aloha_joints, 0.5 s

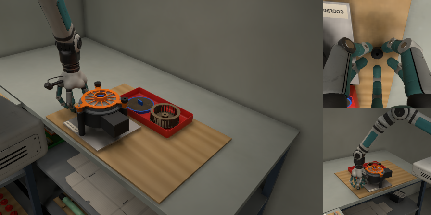R joints -32 59 89 0 32 0, 544 302 41, 0 0 -100, 85 53 0, 40, tips 0 -28 147, 26 -9 146, 16 23 147, -16 23 147, -27 -9 146. Torso joints 849. Base. Camera -59 -485 652, 71 46 -53, 58 -81 7
[-0.556, 1.023, 1.560, -0.003, 0.561, -0.001, 0.25, 0.000, -0.028, 0.147, 0.026, -0.009, 0.146, 0.016, 0.023, 0.147, -0.016, 0.023, 0.147, -0.027, -0.009, 0.146, 0.849, 0.000, 0.000, 0.000]

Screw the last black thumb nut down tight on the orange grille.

[-0.557, 1.055, 1.547, -0.003, 0.540, 0.000, 0.24, 0.000, -0.025, 0.147, 0.025, -0.008, 0.146, 0.015, 0.021, 0.147, -0.015, 0.021, 0.147, -0.025, -0.009, 0.146, 0.849, 0.000, 0.000, 0.000]
